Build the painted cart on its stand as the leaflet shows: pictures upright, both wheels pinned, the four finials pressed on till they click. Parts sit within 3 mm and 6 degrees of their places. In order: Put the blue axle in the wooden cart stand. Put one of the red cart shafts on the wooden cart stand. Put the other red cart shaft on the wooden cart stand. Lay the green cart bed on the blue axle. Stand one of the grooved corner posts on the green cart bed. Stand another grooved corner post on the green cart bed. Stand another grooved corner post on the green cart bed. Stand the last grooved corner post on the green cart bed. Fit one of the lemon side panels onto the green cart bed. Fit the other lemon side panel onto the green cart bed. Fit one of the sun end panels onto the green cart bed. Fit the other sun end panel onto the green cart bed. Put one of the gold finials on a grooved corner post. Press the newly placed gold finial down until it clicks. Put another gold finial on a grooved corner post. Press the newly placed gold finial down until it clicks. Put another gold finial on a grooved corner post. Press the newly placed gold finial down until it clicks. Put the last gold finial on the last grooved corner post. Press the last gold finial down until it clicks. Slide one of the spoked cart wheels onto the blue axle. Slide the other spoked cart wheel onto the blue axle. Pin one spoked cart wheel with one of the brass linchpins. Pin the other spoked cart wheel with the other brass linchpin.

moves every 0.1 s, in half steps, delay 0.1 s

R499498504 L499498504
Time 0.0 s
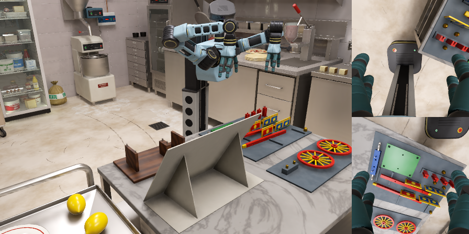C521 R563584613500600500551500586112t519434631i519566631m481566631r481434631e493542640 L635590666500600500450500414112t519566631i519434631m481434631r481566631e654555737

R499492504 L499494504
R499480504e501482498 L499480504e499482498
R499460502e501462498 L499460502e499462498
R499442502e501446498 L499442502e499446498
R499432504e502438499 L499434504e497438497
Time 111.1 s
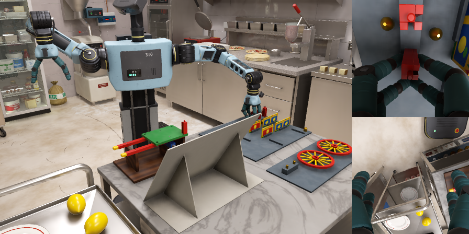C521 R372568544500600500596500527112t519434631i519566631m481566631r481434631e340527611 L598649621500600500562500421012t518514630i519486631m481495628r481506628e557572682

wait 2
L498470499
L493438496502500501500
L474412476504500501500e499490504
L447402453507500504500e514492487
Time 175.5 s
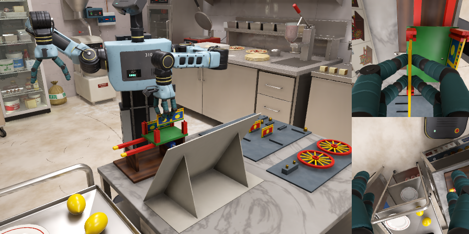C521 R372569543500600500596500527112t519434631i519566631m481566631r481434631e340527612 L487605522501600500442501582000t518507630i519493630m481493631r481506630e544559572

hold
hold
L501502502
L501506502
L501514502
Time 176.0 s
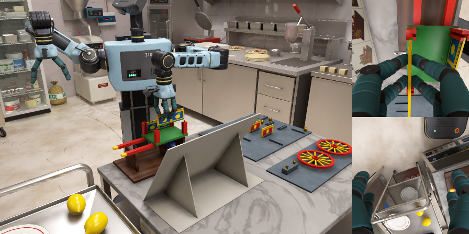C521 R372569543500600500596500527112t519434631i519566631m481566631r481434631e340527612 L487605522501600500442501582000t518507630i519493630m481493631r481506630e544559572

L501518502
hold
L501508502
hold
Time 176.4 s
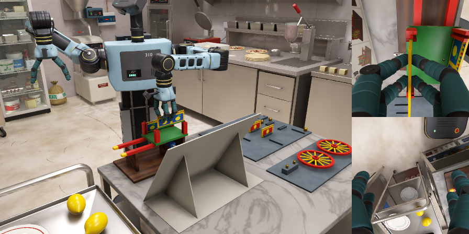C521 R372569543500600500596500527112t519434631i519566631m481566631r481434631e340527612 L487607522501600500442500582000t518507630i519493630m481493631r481506630e544560572

hold
hold
L499506504
L499510504
L499510504
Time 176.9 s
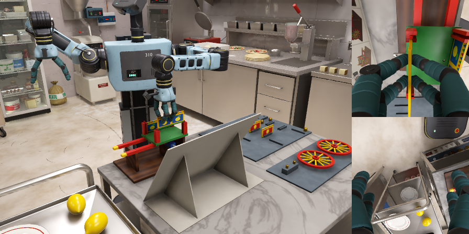C521 R372569543500600500596500527112t519434631i519566631m481566631r481434631e340527612 L487608522501600500442500582000t518507630i519493630m481493631r481506630e544560572

hold
hold
L501500502
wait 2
L501514502
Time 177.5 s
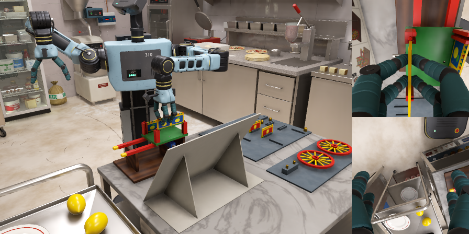C521 R372569543500600500596500527112t519434631i519566631m481566631r481434631e340527612 L486609522501600500442500582000t518507630i519493630m481493631r481506630e544561572

L502530501
L502542501
L501548502t501483491i500528481r500472482
L501546502
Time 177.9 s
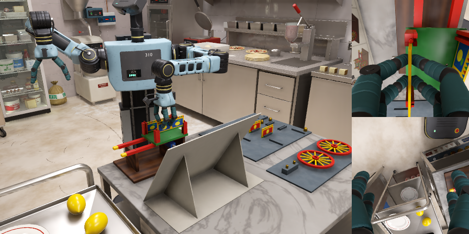C521 R372569543500600500596500527112t519434631i519566631m481566631r481434631e340527612 L486615522501600500442500582000t518507630i519493630m481493631r481506630e544563572

L501540502
L501530502
L501524504
hold
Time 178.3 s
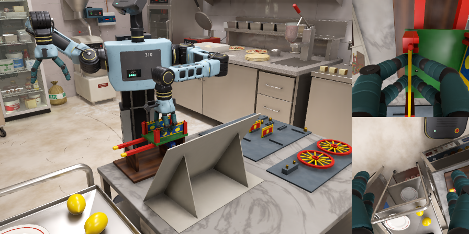C521 R372569543500600500596500527112t519434631i519566631m481566631r481434631e340527612 L486620522501600500442500582000t519507630i519493630m481493631r481506630e544566572

hold
hold
hold
Lt500487493i500522487m500523486r500478487
Lt500496498i500508496m500508496r500492496
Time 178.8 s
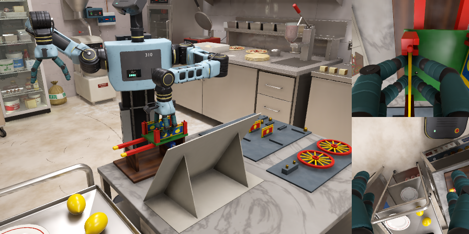C521 R372569543500600500596500527112t519434631i519566631m481566631r481434631e340527612 L486621522501600500442501582000t519507630i519492630m481492631r481507631e544566572

Lt500501500i500499500m500499500r500501500
Lt500503500i500497500m500497500r500503500
Lt500505500i500495500m500495500r500505500
Lt500510500i500491500m500491500r500510500
hold
Lr500506500
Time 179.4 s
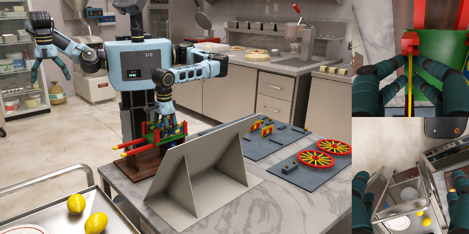C521 R372569543500600500596500527112t519434631i519566631m481566631r481434631e340527612 L486621522501600500442500582013t519515630i519486631m481486631r481514631e544566572

hold
Lt500500501
L503494503500498500500
L509472505500488500500
L520446510500476500500
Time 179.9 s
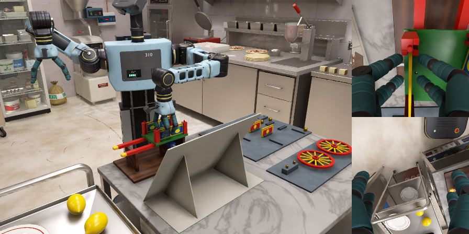C521 R372569543500600500596500527112t519434631i519566631m481566631r481434631e340527612 L486621522501600500442500581020t519518631i519482631m481482631r481518631e544566572

L545430524500456500500
L574428541500438500500
L602438555500424500500
L622450565500414500500
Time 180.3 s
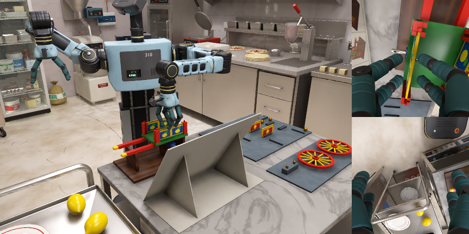C521 R372569543500600500596499527112t519434631i519566631m481566631r481434631e340527612 L493611525501600500424501565020t519518631i519482631m481482631r481518631e552561578

L635462571500408500500
L639472574500406500500
L640482575502404501500
L640490575502404501500
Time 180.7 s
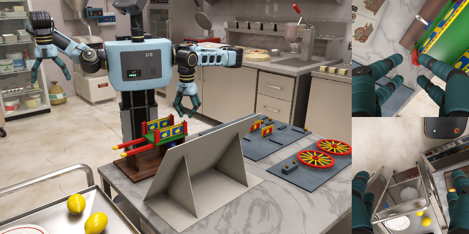C521 R372569543500600500596499527112t519434631i519566631m481566631r481434631e340527612 L514605535500600499403500523020t519518631i519482631m481482631r481518631e567560594

L641496573502404499500
L641502573502404499500
L641508573502404499500
L639512573502404501500
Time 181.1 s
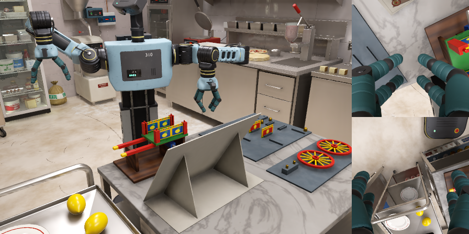C521 R372568543500600500596499527112t519434631i519566631m481566631r481434631e340527611 L535605546500600499404500472020t519518631i519482631m481482631r481518631e577561613

L639518573502402501500
L637522572502402499500
L637528572502402499500
L637532572501404498500
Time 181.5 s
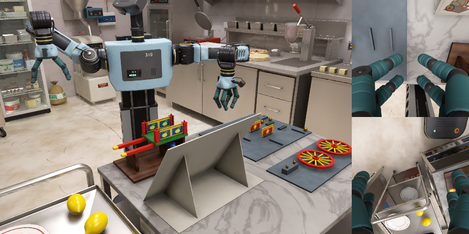C521 R372568543500600500596500527112t519434631i519566631m481566631r481434631e340527611 L557607557499600500431499428020t519518631i519482631m481482631r481518631e580562631

L638536570501404498500
L636538569501404498500
L633542571501404498500
L633546571501404498500
